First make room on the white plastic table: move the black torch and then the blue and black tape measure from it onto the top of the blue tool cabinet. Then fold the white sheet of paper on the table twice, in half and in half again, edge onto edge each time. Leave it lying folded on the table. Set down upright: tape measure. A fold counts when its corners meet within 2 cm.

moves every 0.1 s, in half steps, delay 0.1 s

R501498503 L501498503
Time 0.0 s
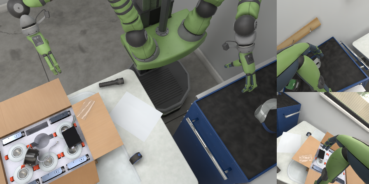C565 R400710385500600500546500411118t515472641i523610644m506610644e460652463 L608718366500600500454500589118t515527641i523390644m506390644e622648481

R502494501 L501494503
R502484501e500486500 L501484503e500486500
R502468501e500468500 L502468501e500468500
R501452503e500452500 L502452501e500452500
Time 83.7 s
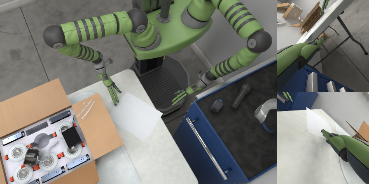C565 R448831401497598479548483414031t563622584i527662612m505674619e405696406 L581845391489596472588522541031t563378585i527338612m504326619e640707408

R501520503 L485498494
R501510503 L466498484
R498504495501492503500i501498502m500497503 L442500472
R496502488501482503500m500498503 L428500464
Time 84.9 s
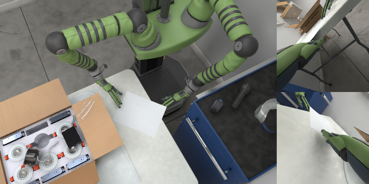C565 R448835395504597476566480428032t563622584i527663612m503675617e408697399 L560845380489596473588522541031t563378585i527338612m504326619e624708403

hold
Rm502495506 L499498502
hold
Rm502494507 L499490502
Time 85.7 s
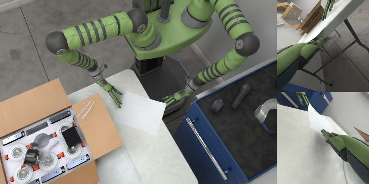C565 R448835394504597476566480428031t563622584i527662612m504674618e408697399 L560841380489595472588522541031t563378585i527338612m504326619e624704403

L479444483501500498500
L462464465500500496500
Rm501493507 L450482454500500494500
L445490450
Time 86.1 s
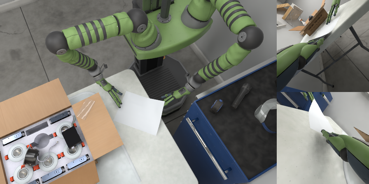C565 R448835394504597476566480428031t563622584i527662612m504674618e408697399 L557830377490596473589521541031t563378585i527338612m504326619e621694404

L442490451500500496500
Rm501493508 L444484456499500493500
Ri501497503 L446468474499504491500
L450454491499508491500
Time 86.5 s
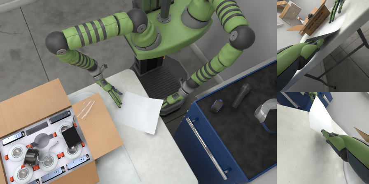C565 R448835394504597476566480428031t563622584i527662612m504674618e408697399 L547829368494596473589518541031t563378585i527338612m504326619e611692402

L451448504500510494500
Ri501498503 L449452509499512497500
L443462514498516499500
L440478515500516500500
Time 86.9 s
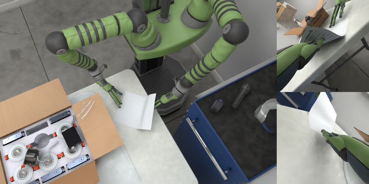C565 R448835394504597476566479428031t563622584i527662612m504674618e408697399 L537821367496596473592514536031t563378585i527338612m504326619e602684404

L442498515500516500500
L449518518500512500500
L463532517500510500500
L470536516500506500500
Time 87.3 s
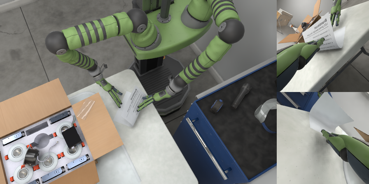C565 R448835394504597476566479428031t563622584i527662612m504674618e408697399 L527819369494596473595514527031t563378585i527338612m504326619e597685404

L475536514500506500500
Rm501492508 L474532515500506500500
L474526515499506502500
L474518517499506502500
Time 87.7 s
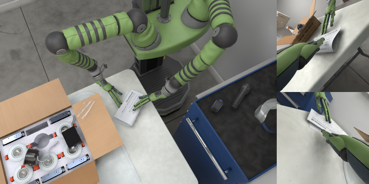C565 R448835394504597476566479428031t563622584i527662613m504674618e408697399 L521826372493596474596513523031t563378585i527338612m504326619e592691402

L472512517
Ri500498502 L474508515498504499500
hold
Rm502493508 L496502505
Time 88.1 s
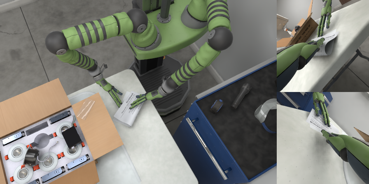C565 R448835394504597476566479428031t563622584i527662613m504674619e408697399 L516829375492596474597514520031t563378585i527338612m504326619e588694402

hold
Rm502492509
L499498502
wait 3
L498498504
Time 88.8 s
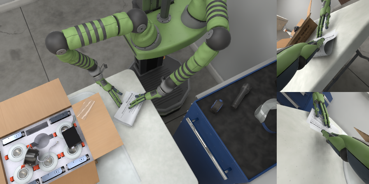C565 R448835394504597476566479428031t563622584i527662612m504674619e408697399 L515829375492596473597514520031t563378585i527338612m504326619e587694402

hold
hold
L502498501
hold
hold
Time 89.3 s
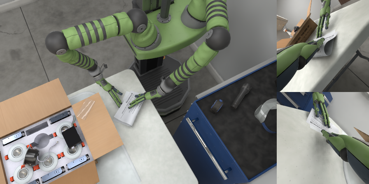C565 R448835394504597476566479428031t563622584i527662612m504674619e408697399 L515829375492596473597514520031t563378585i527338612m504326619e587694402

L496500505500494500500
Rm502491509 L491500505500486500500
L488502508500484500500
L491500505500486500500
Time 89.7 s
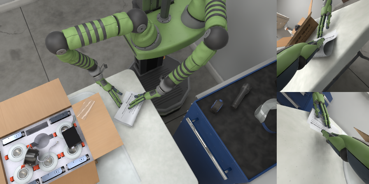C565 R448835394504597476566479428031t563622584i527662613m504674619e408697399 L514830375493596473596514525031t563378585i527338612m504326619e584694403

L496500505500490500500
hold
Ri501498501
hold
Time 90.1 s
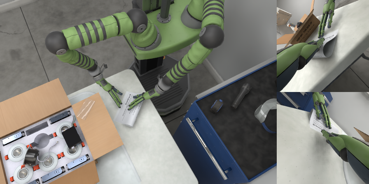C565 R448835394504597476566479428031t563622584i527662613m504674619e408697399 L513830376495596473594514530031t563378585i527338612m504326619e579693404

Ri501499501m503492508
hold
L497498501
Rm503491509 L490500504
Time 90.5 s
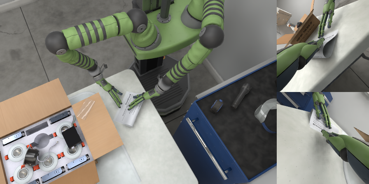C565 R448835394504597476566480428031t563622584i528662612m504674618e408697399 L513830376495596473594514530031t563378585i527338612m504326619e579693404

Ri500499502 L484500507500502500500
hold
Ri499499502
Rm503491510
